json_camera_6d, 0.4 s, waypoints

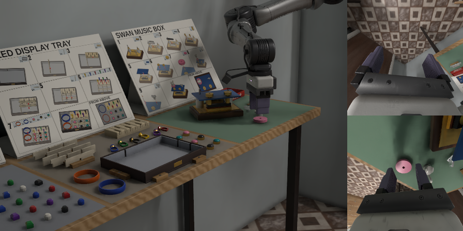R 260 -24 1543, 3 96 29, -18 -28 94, 47. L 706 -198 1423, 3 96 29, -99 -1 14, 94. Base. Camera 479, -3 -96 -29
{"right": {"position": [0.260, -0.024, 1.543], "rotation": [-0.984, 0.083, -0.159, -0.176, -0.279, 0.944], "gripper": 0.047}, "left": {"position": [0.706, -0.198, 1.423], "rotation": [-0.137, 0.293, -0.946, -0.990, -0.009, 0.141], "gripper": 0.094}, "base": [0.000, 0.000, 0.000]}

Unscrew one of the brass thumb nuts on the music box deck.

{"right": {"position": [0.222, -0.082, 1.554], "rotation": [-0.940, -0.070, 0.334, 0.340, -0.284, 0.897], "gripper": 0.035}, "left": {"position": [0.705, -0.198, 1.423], "rotation": [-0.137, 0.293, -0.946, -0.990, -0.009, 0.141], "gripper": 0.094}, "base": [0.000, 0.000, 0.000]}
